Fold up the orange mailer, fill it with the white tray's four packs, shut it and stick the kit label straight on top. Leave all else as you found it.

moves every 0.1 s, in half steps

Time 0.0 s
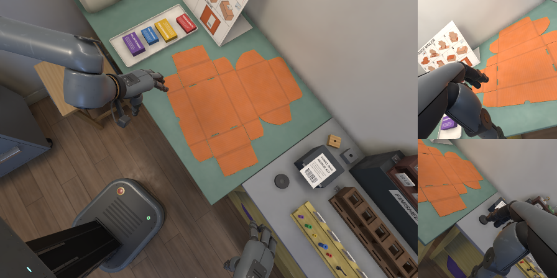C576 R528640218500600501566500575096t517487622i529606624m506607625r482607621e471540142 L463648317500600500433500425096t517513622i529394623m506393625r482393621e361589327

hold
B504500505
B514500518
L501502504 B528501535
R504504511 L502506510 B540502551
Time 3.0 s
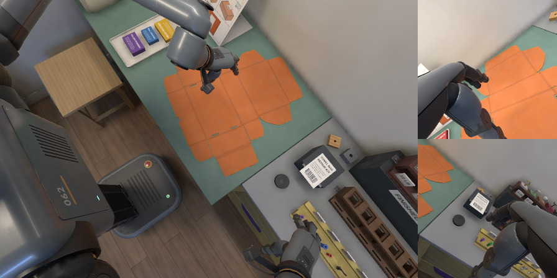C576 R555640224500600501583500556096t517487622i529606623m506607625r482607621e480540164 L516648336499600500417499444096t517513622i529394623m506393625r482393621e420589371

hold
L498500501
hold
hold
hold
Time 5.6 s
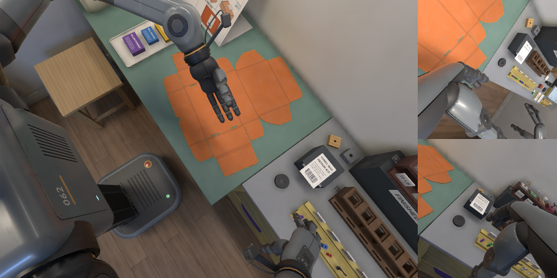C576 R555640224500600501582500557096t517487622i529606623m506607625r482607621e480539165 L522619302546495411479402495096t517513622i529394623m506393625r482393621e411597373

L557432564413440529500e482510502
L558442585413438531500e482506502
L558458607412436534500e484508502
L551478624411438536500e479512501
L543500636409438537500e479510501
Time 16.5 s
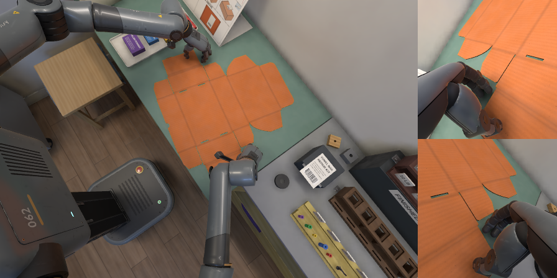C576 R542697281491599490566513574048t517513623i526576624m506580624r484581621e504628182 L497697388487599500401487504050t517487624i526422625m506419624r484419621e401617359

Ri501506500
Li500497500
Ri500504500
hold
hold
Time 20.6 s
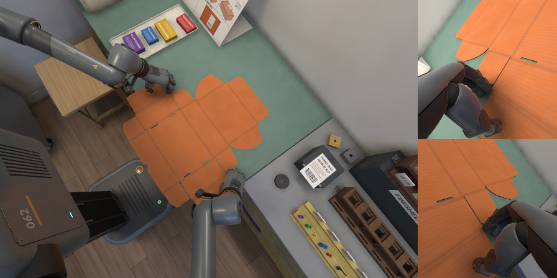C576 R526696258492599488550514585051t517513623i527580625m506581625r484581621e497617159 L461696349486599498402486484051t517487624i527420624m506419624r484419621e360614359

R481474524504494499500 L493462475500502489500
R467474539508492497500 L484464455500506483500
R455484557511488496500 L474474435499508475500
R444494569513484495500 L468484418500508470500
R442500574515482495500 L467490410500510466500
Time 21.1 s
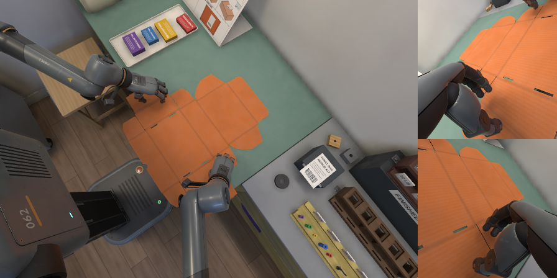C576 R515692272497600496540505591051t517513623i527581625m506581625r484581621e497622162 L456688333508600498401507489051t517487624i527420624m506419624r484419621e348611354

R442502574515482495500 L469494407500512464500
R442502574515484495500 L467496408498510465500
R440502575515484495500 L467494408498510465500
R441502572515482495500e492540543 L467494408500510466500
R444502569515484495500e492536543 L467496410500510466500
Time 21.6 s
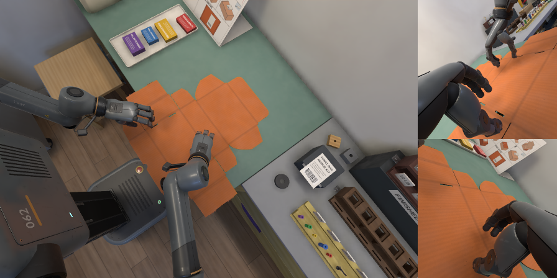C576 R500692293502599510525490596051t517513623i527581625m506581625r484581621e495635174 L448685308540592496408540498051t517487624i527420624m506419624r484419621e325625328

R453506558513486495500 L466498412499510467500
R463510545509490497500 L465498410499510467500
R480514526506494498500 L467498410500510466500
R491518510 L470498411500510466500
R498522501 L473506418499510467500
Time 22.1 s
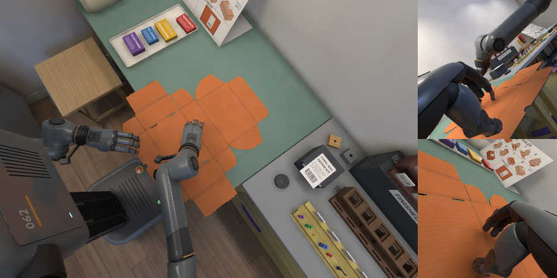C576 R492696302503599516518484597051t517513623i527581625m506581625r484581621e492642181 L440683284566574491426567506051t517487624i527420624m506419624r484419621e315627276

R500520500 L480520433497508467500
R502520499500500500500 L489546459498508471500
R502524499t500500501 L503568486498508477500
Rt501500501 L520570510498506484500
L533558522498504490500
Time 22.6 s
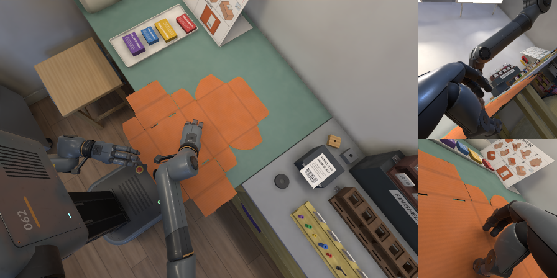C576 R492696302503599516518484597052t516512623i527581625m506581625r484581621e492642182 L440697277581557486444582510051t517487624i527420624m506419624r484419621e324635266

Rt502501501 L543534531
L546514534
L537504527501500502500
Rt502501501 L524500519
L512500510
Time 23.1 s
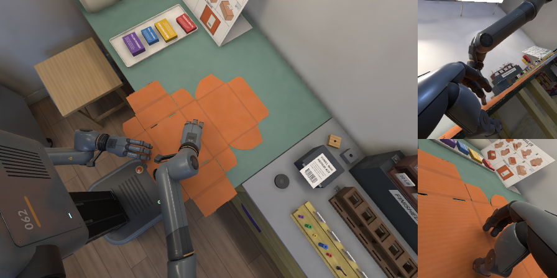C576 R492696302503599515518484597052t516512623i527581625m506581625r484581621e492642182 L449700283581556485445583510051t517487624i527420624m506419624r484419621e331644272

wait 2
Rt503502501
hold
L503500503
L504500505
hold
L503502503
Rt503502500
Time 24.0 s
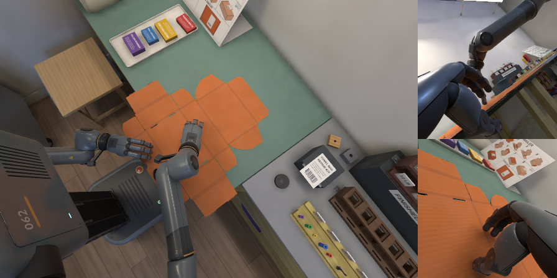C576 R492695302503599515518484597052t516513624i527581625m506581625r484581621e493642182 L450700284581557485444582510051t517487624i527420624m506419624r484419621e331645273

hold
L503494501
L502486499500498500500
L504472501
L509456501
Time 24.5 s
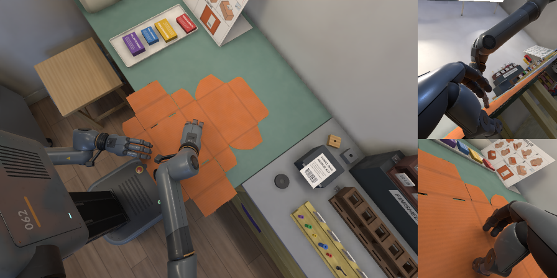C576 R492696302503599515518484597052t517513624i527581625m506581625r484581621e492642182 L450695283581557486444582510053t517488624i527420624m506419624r484419621e330643272

L517446507499498504500t500499500
L526442514500498511500
L537446521502500516500t500496500
L546456526503500520500t500494500
Rt503502500 L553466534504500522500
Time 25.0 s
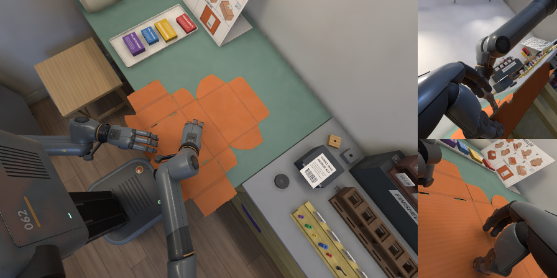C576 R493696302503599515517484597050t516515623i527581625m506581625r484581621e492642182 L458682288573567488433574510058t517494623i527420624m506419624r484419621e326642282

L558478536504500518500t500490500
L561492540503500514500t499488500
Rt504498501 L557504539502500510500t499487500
Rt505497501 L546512534t499486500
Rt505494501 L534514524t499487499
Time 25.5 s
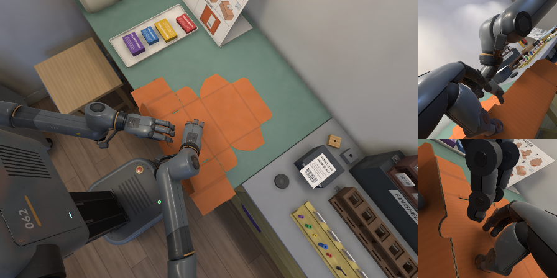C576 R493696302504599516517484597045t516520623i527581625m506581625r484581621e492642182 L471682296565575489426566512051t518487624i527420624m506419624r484419621e335648308

Rt505492502 L522514513502500499500
Rt505490502 L512508509
Rt505489502 L501504502
Rt505487501 L487498494t498498500
Rt506486501 L475492484499500498500t498501500
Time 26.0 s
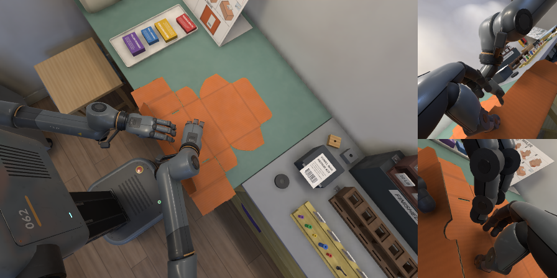C576 R493696303504599516517483597046t516519623i527581625m506581625r484581621e492642182 L470681296566574489427567512044t517479623i527420624m506419624r484419621e336648309

Rt506486501 L461488474499500496500t499503500
Rt506485500 L457482471501500496500t499504500
Rt505485500 L463472475501500496500t500505500
R500516494t500498500i500499500r500498500 L479466482500500500500t500503500
R500504494t498507500i500496500m500498500 L496466489500500506500t500502500
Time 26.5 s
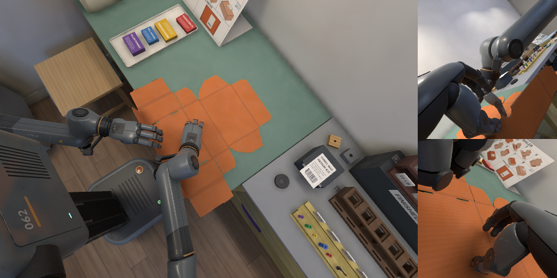C576 R492696302503599516518484597049t520515623i527580625m506581625r484580621e492642182 L461673289567573489428568512050t516486623i527420624m506419624r484419621e326642300

R507486491504498499500t498517498i499491499m500495499 L512474491502502516500t500501501
R518468485509492497500t500524495i499487498m500493499 L525488493503502525500e559480668
R526468478514486493500t499494500i500502500m500500501 L532500499504500528500t501501500e592474671
R539482467517482489500m500502501 L534506500505498532500t501500500
R544496458519478489500 L536508500506498534500
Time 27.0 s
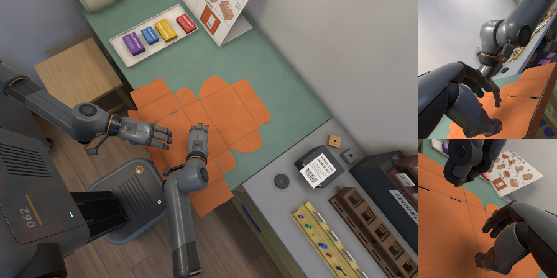C576 R500690296507596527505472596042t517519623i526577625m506578625r485579621e495635173 L468672288546588492413547514051t517487624i527420624m506419624r484419621e344637337

R548502455521476488500 L535508498508500533500
R548504455523476487500 L533510497508500533500
R546502458523476487500 L531514497506500534500
R549502459521476488500 L528522501504500535500
R551502458521474488500 L525532504506500534500
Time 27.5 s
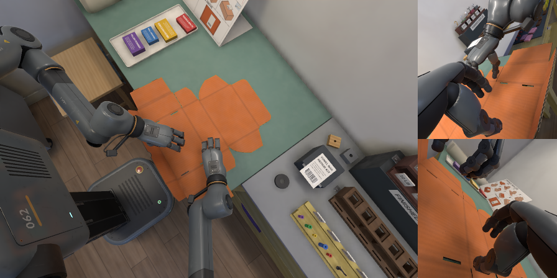C576 R513690285510587549479454586046t517515623i526578625m506578625r485579621e498622163 L475678288516599497403516516051t517487624i527420624m506419624r484419621e371636350

R550502456523474487500 L521542505505500530500e567496510
R548502457523476487500 L515548505502500523500
R546502458521476488500 L508552504502500516500
R546502458521474488500 L503554503
R547502460521476488500 L501546502501500502500
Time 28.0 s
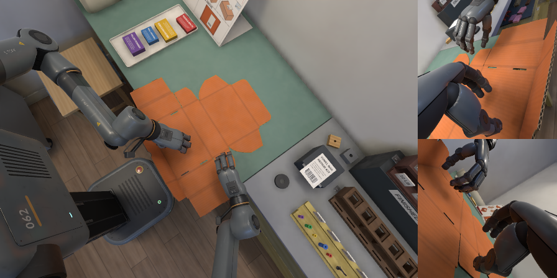C576 R527690274506573568453442567047t517515623i526578625m506578625r485579621e502615165 L478692289499600500401499516051t517487624i527420624m506419624r484419621e383637349

R547502464520478491500 L500534500
R538504469516480492500 L500520500
R526502478512486493500
R512500487507492495500
R505498496
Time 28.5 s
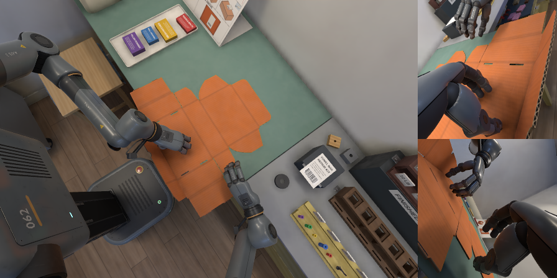C576 R534690267501564577441438553047t517515623i526578625m506578625r485579621e504619170 L478695289499600500401499516051t517487624i527420624m506419624r484419621e382639348

hold
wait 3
L497500499
hold
hold
hold
